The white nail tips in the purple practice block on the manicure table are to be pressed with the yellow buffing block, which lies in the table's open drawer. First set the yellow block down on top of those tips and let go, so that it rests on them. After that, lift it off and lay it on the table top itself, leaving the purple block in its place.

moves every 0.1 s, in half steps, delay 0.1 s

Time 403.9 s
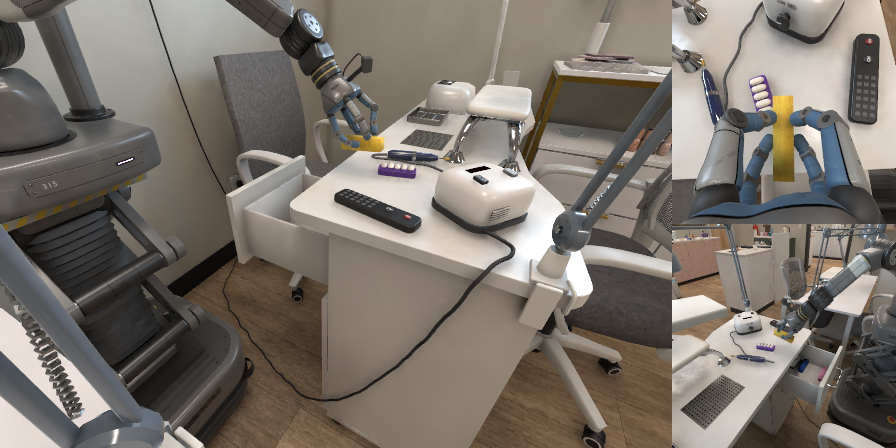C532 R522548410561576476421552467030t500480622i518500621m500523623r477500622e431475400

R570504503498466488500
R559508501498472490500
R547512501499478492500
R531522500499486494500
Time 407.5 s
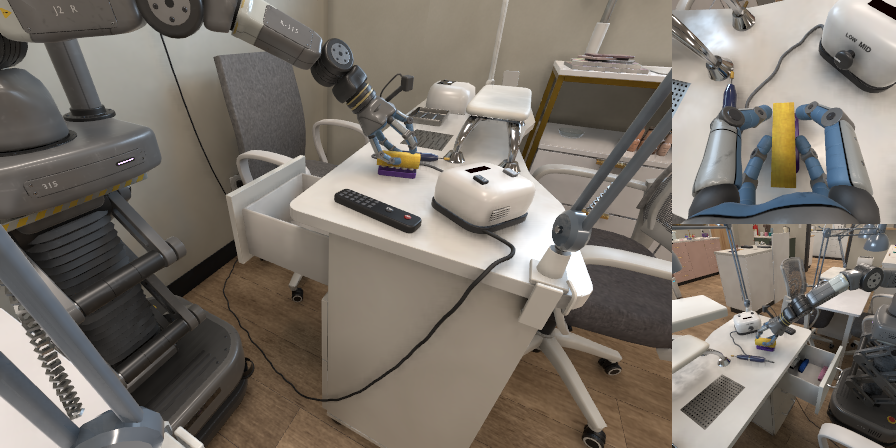C532 R540556411570571492436557448038t500475623i525500624m500526623r474500624e438494396

Rt500504498i492500497m500492497r509500497
Rt500503499m500493498
R496496501
Rt500501500i499500500
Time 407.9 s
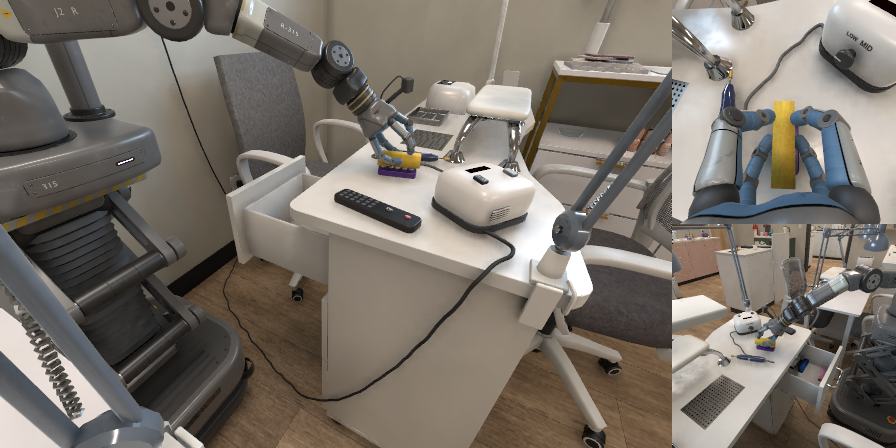C532 R541556411570571492436557448033t500479621i518500621m500524622r477500622e438495396

hold
hold
R496480499498500498500
R493464495
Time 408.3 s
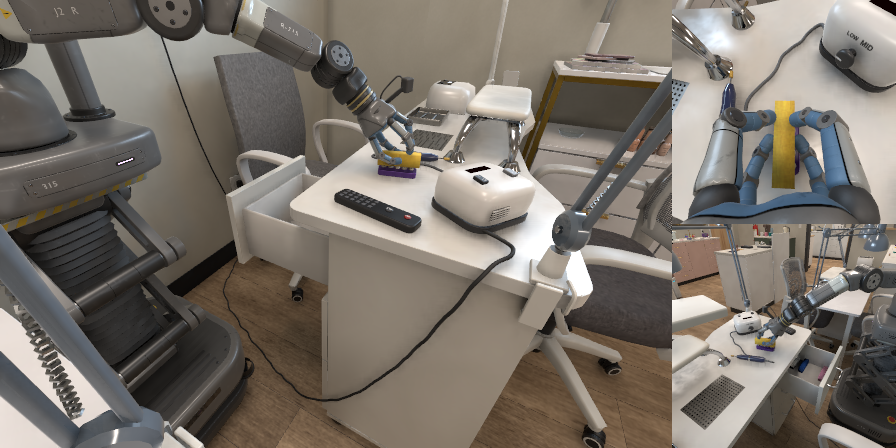C532 R540556411570571492436557448031t500479621i517500621m500524622r478500622e438494396

R477464476
R461476454
R448488440
R448500440
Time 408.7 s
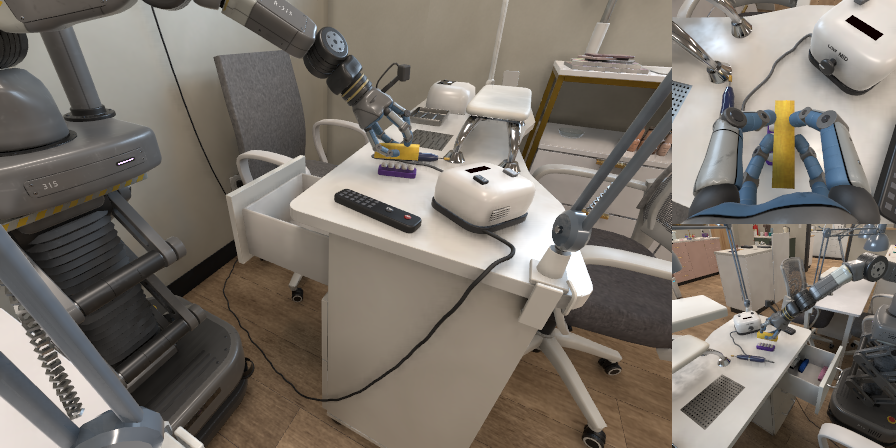C532 R537550406571570491437557448031t500479621i517500621m500524622r478500622e436482393

R460514459
R476522478
R488516492
R495506497
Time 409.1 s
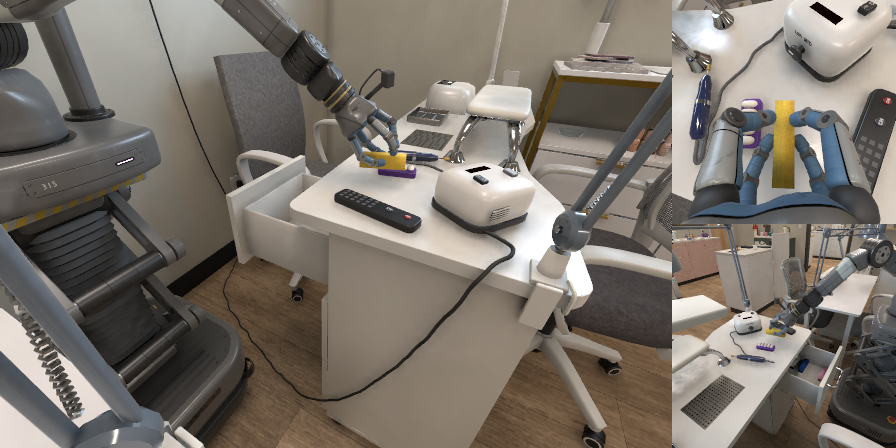C532 R529552397571570491437557448031t500480621i517500621m500524622r478500622e433473389

hold
hold
R498510498
R498524498
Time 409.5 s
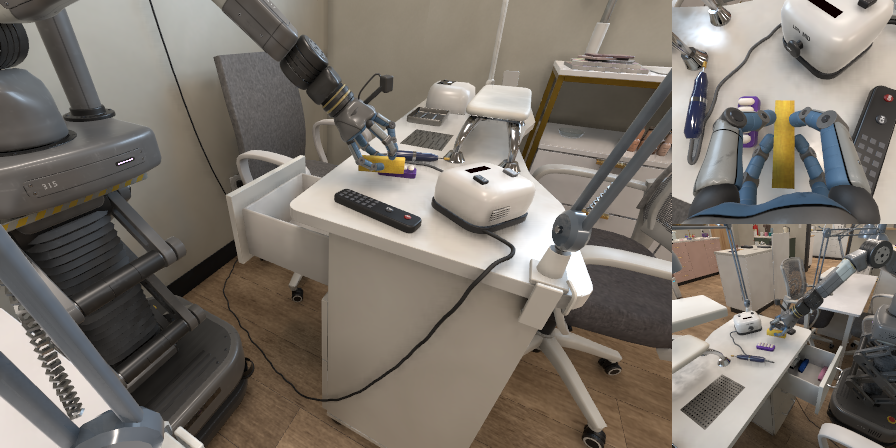C532 R529554397571570491437557448031t500480621i517500621m500524622r478500622e434474389

R496530499
R496528499500500502500
R496522501
R498514500
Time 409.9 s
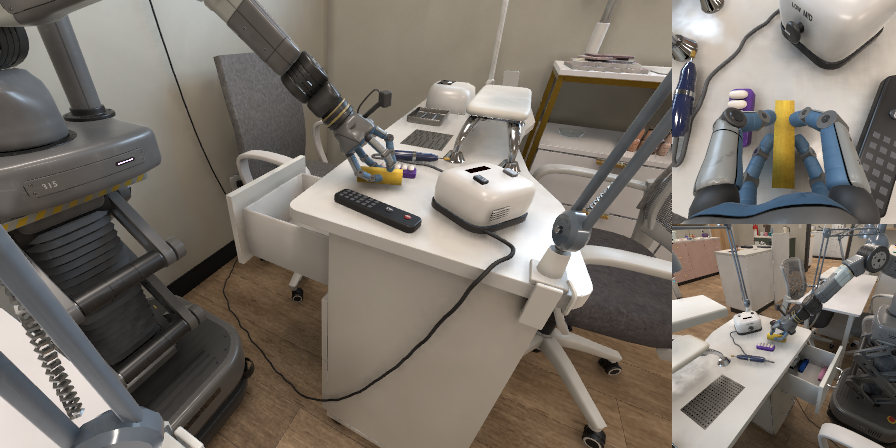C532 R528561397570571491436557448031t500480621i517500621m500524622r478500622e436478389

R498506498
R498500498
hold
hold
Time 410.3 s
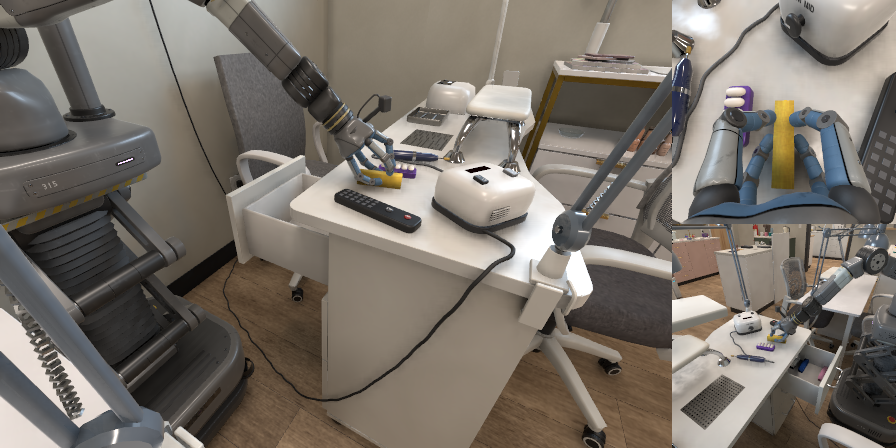C532 R528562397570571491436557448030t500480621i517500621m500523622r478500622e436479389

R498500498502500498500t500499501i501500501m500496499r503500499
Rt500494501i508500502m500502500r497500500
Rt500489502i514500502m500509501r491500501
R498496498t500489501i515500502m500511501r490500501
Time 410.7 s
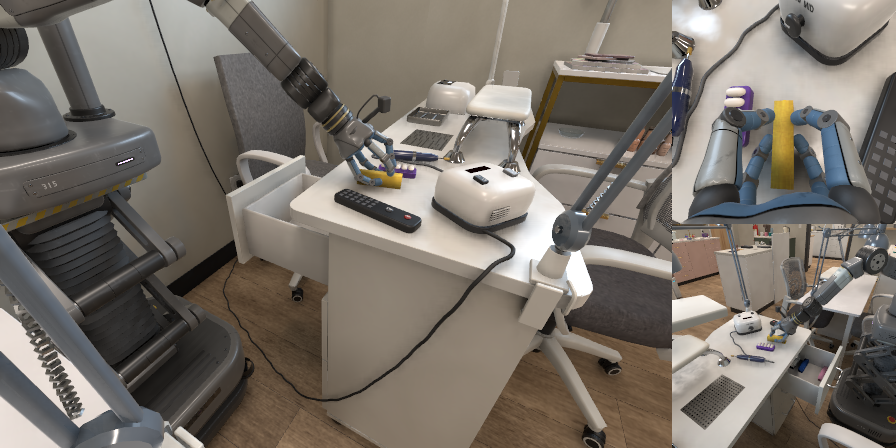C532 R528562397571570491437557448038t500474623i523500622m500525622r474500623e436479389

R498478500m500509501r491500501
R494458501t500495500i506500500m500506500
R486440503t500486500i515500500m500515500r485500500
R478430504
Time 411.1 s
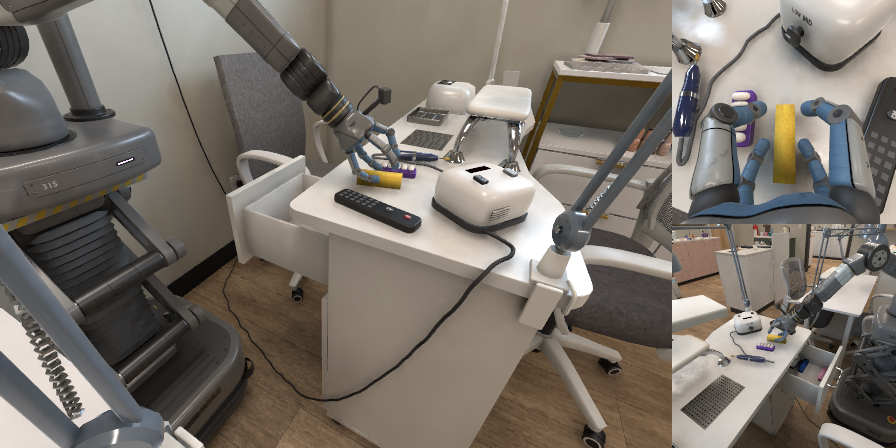C532 R528555397571570491437558448060t500463623i536500623m500536623r464500624e434474389

R467426506t500490500
R459428508
R461442507
R472462505
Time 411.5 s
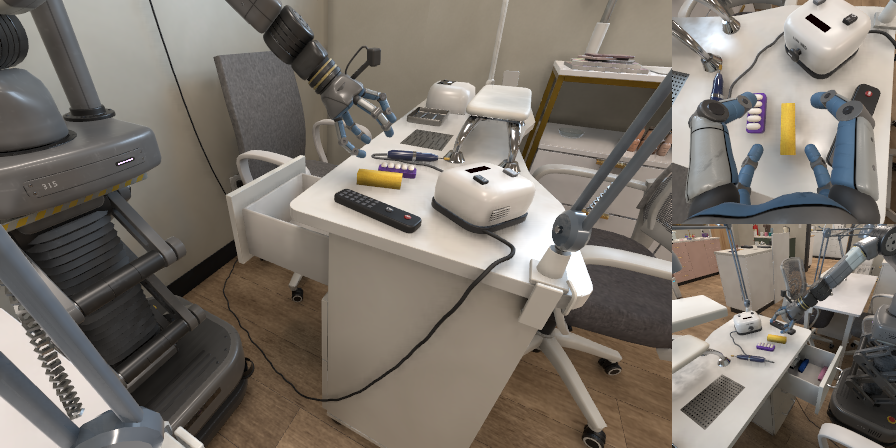C532 R521542398571570492437558448079t500453623i546500623m500546623r454500623e428464389

R486482503i501500500
R494492501
hold
hold
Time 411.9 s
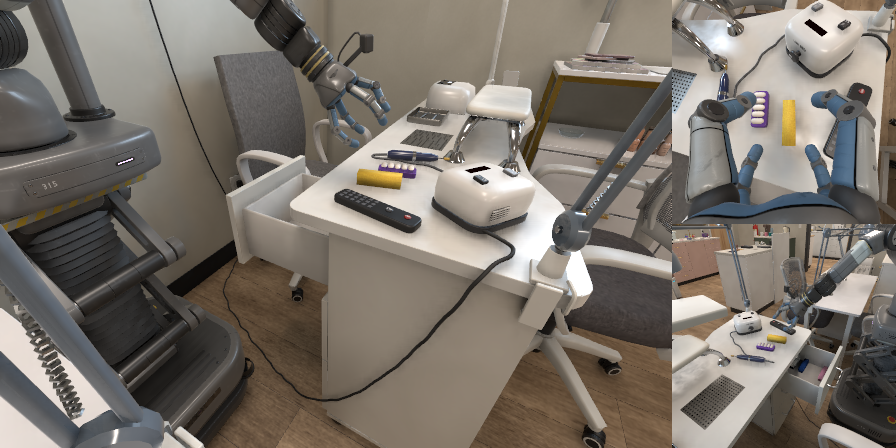C532 R519538399571570491437558448080t500453623i546500623m500546623r454500623e424459389

hold
R498498498
hold
hold
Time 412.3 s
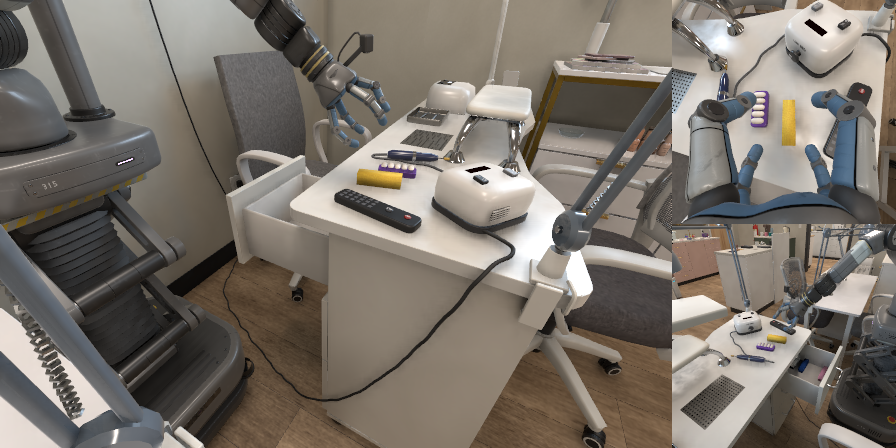C532 R519539399571570491437557448080t500453623i546500623m500546623r454500623e424459389

hold
hold
hold
hold
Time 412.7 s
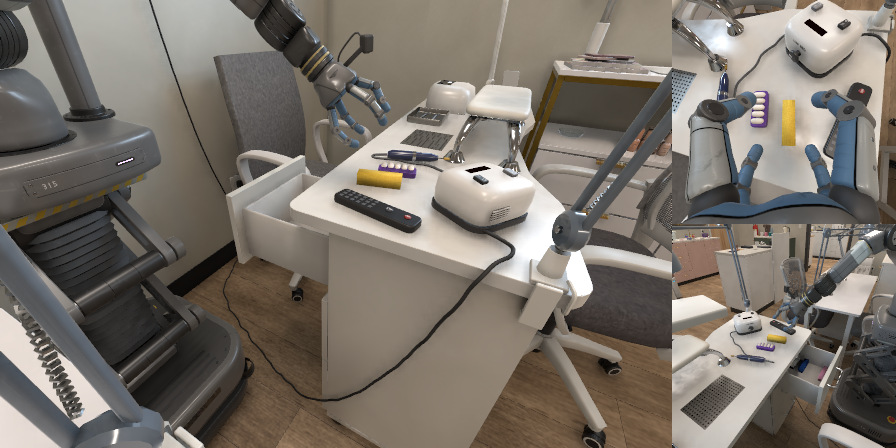C532 R519539399571570491437557448080t500453623i546500623m500546623r454500623e424459389

done
